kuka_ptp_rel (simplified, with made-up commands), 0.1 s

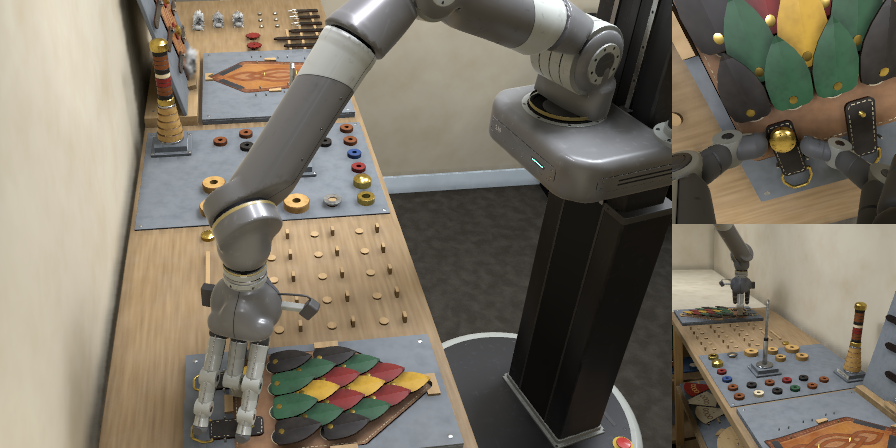R joints -10 58 10 77 -23 52 -48, 700 198 32, 3 4 -100, 55 84 5, 32, tips 0 -28 158, 30 124 157, 0 27 160, -30 125 157. Torso joints 829. Base. Camera 864 953 861, -30 -75 -59, -93 36 2

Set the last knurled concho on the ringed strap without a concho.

PTP_REL {A1 0.59, A2 -0.96, A3 -0.12, A4 0.81, A5 0.26, A6 0.15, A7 0.23}
